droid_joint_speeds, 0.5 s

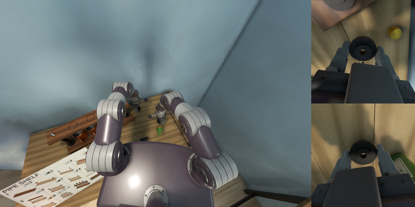R joints -28 73 29 59 -2 19 86, 436 8 41, 0 -1 -100, -83 -56 0, 57. L joints 4 74 24 54 0 27 85, 524 223 67, 1 0 -100, 100 -3 1, 57. Torso joints 887. Base. Camera 15 8 970, 54 5 -84, 9 -100 0

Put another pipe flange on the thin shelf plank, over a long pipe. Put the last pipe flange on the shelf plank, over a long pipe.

[0.05, -0.43, 0.03, 0.28, 0.01, 0.11, -0.02, 0.53, 0.04, -0.75, 0.10, 0.53, 0.00, 0.12, 0.39, 0.52, 0.000, 0.000, 0.000, 0.000]
